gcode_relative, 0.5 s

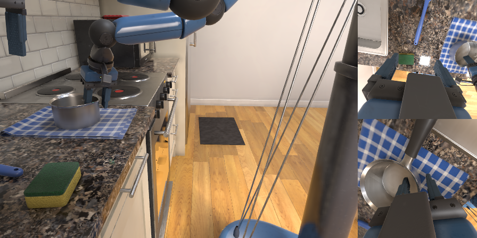R 662 7 956, 28 -17 -95, -74 -67 -10, 44. L 686 321 1152, 17 0 -99, 0 -100 0, 94. Camera 346 731 1204, 7 -93 -37, -100 -8 0

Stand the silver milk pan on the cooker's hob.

T1 G91 G1 X3.5 Y-3.2 Z-13.0 A0.0 B0.2 C0.4 S4.1
T2 G91 G1 X0.0 Y-0.2 Z0.0
